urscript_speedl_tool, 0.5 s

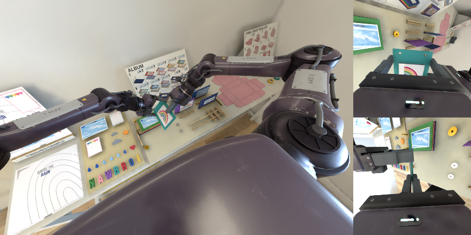R -40 499 350, -61 71 -35, 61 70 36, 5. L -95 524 387, 62 70 36, 60 -72 35, 99. Base. Head -31 58. Camera 699, 0 85 53, 100 0 0

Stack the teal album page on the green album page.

speedl(in_tool([0.000, 0.001, -0.001, 0.00, 0.00, 0.00]), a=5) # right
rq_move(181) # right
speedl(in_tool([0.000, 0.000, -0.001, 0.00, 0.00, 0.00]), a=5) # left
rq_move(52) # left
set_base([0.000, 0.000, 0.000])
set_head([0.00, 0.00])
